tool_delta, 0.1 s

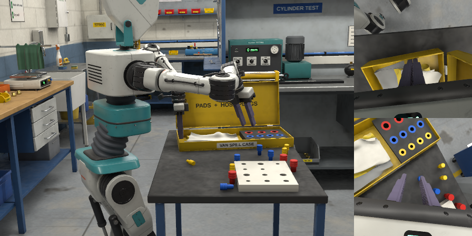R 294 435 1789, 34 91 25, 75 -10 -65, 38. L 4 540 1982, 4 100 0, 0 0 100, 3. Base. Camera 576, -1 22 98, 100 3 0

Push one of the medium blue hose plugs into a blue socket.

R491505493497500516500 L521500500500504501504 B500500500
